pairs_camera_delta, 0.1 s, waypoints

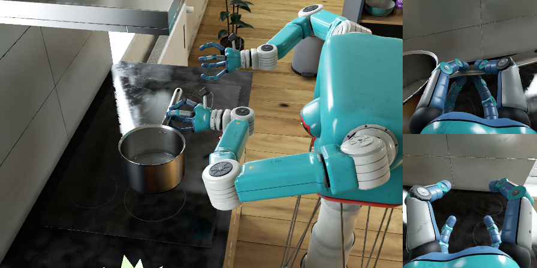R 7 -241 1639, -99 7 10, 11 7 99, 79, tips 0 -46 123, 46 0 122, 0 46 123, -46 0 123. L -90 -54 1430, -97 -10 23, 15 -96 22, 22, tips 0 19 119, 12 0 122, 0 -16 120, -10 0 122. Camera 1132, -1 -76 -65

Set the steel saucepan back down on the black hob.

R: position x=+1 y=+0 z=+0 rotation rx=+0.2 ry=+0.0 rz=+0.2 grip=+1 thumb thumb_x=+0 thumb_y=+0 thumb_z=+0 index index_x=+0 index_y=+0 index_z=+0 middle middle_x=+0 middle_y=+0 middle_z=+0 ring ring_x=+0 ring_y=+0 ring_z=+0 | L: position x=+5 y=+6 z=+24 rotation rx=-2.1 ry=+2.3 rz=+2.1 grip=-15 thumb thumb_x=+0 thumb_y=-19 thumb_z=-12 index index_x=-39 index_y=+0 index_z=-38 middle middle_x=+0 middle_y=+32 middle_z=-26 ring ring_x=+38 ring_y=+0 ring_z=-39
